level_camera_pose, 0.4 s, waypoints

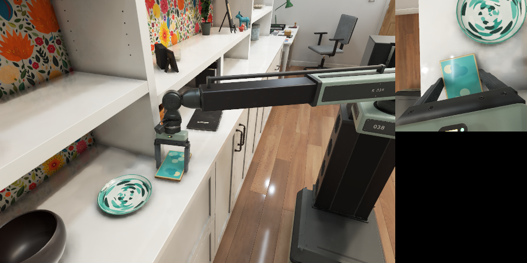R -116 598 703, -6 97 -24, -97 0 23, 99. Camera 617, -2 53 85, 100 3 0
R471649426494597476403500523099

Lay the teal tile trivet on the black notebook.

R471642426494597476403500523089
